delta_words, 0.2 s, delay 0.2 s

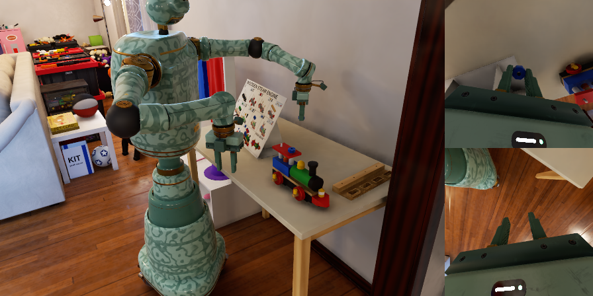R -19 519 954, 1 100 1, 93 0 -38, 39. L 318 530 1409, -2 100 1, -23 1 -97, 26. Base. Camera 711, -3 43 90, 100 6 0

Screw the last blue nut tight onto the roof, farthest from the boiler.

R left 61 down 10 near 45 cw 1 L left 52 up 5 near 109 tipnear 1 ccw 3 tipright 3 close 26 B500500500
